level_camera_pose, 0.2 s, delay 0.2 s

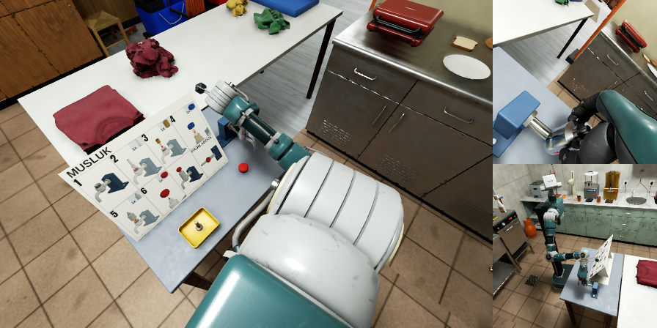R -14 583 549, 0 100 0, 58 0 81, 38, tips 15 18 125, 23 72 126, 5 71 126, -10 43 56, -22 42 51. Base. Head -57 57. Camera 729, 0 84 54, 100 0 0
R496646387500600500558500581038t500500500i500500500m500500500r500500500l500500500 B500500500 E500500

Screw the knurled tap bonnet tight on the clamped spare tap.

R496646386501600500484500599051t500496500i500508499m501509499r500497505l501498505
